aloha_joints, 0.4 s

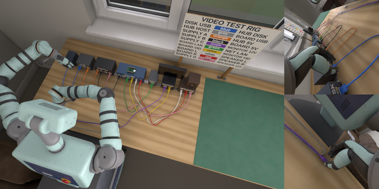R joints 117 6 -81 86 -77 92 66, 282 155 791, -1 0 -100, -100 -7 1, 20, tips 13 23 104, 20 56 105, 6 56 106. L joints 99 79 -75 83 -72 83 86, 603 263 849, 6 0 -100, 0 100 0, 20, tips 13 -23 104, 20 -56 105, 5 -56 105. Torso joints 90. Base. Camera 171 -383 1792, 36 11 -93, 27 -96 -1
[1.733, 1.371, -1.304, 1.448, -1.255, 1.442, 1.493, 0.25, 0.013, -0.023, 0.104, 0.020, -0.056, 0.105, 0.005, -0.056, 0.105, 2.047, 0.106, -1.415, 1.506, -1.347, 1.612, 1.151, 0.25, 0.013, 0.023, 0.104, 0.020, 0.056, 0.105, 0.006, 0.056, 0.106, 0.090, 0.000, 0.000, 0.000]

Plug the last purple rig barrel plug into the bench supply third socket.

[1.733, 1.372, -1.304, 1.448, -1.254, 1.442, 1.493, 0.25, 0.013, -0.024, 0.105, 0.020, -0.055, 0.105, 0.005, -0.056, 0.105, 2.016, 0.094, -1.446, 1.499, -1.363, 1.585, 1.145, 0.25, 0.013, 0.023, 0.104, 0.020, 0.056, 0.105, 0.006, 0.056, 0.105, 0.090, 0.000, 0.000, 0.000]
